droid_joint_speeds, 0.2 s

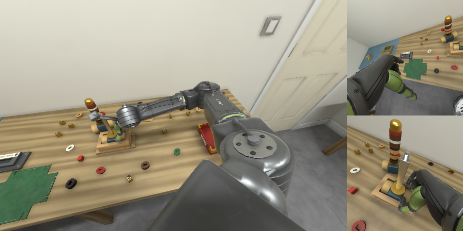R joints 68 48 -81 116 35 -77 112, 512 -151 70, 16 36 -92, 85 -52 -5, 26, tips 16 18 107, 17 74 107, 6 43 73, -10 40 65, -21 39 59. L joints 107 51 -72 122 81 -98 68, 427 176 321, 0 0 -100, -100 0 0, 72, tips 15 12 123, 15 -106 124, 6 -44 74, -10 -40 66, -21 -39 59. Torso joints 382. Base. Head -48 45. Camera 78 -59 553, 47 -52 -71, -74 -68 0

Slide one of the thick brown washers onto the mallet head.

[-0.06, 0.55, 0.12, 0.34, 0.09, 0.05, -0.03, 0.72, 0.000, 0.004, -0.005, 0.000, 0.000, 0.000, 0.000, -0.005, 0.004, 0.000, 0.000, 0.000, 0.000, 0.000, 0.000, 0.00, 0.00, 0.00, 0.00, 0.00, 0.00, 0.00, 0.25, 0.000, 0.000, 0.000, 0.000, 0.000, 0.000, 0.000, 0.000, 0.000, 0.000, 0.000, 0.000, 0.000, 0.000, 0.000, 0.000, 0.000, 0.000, 0.00, 0.00, 0.00]
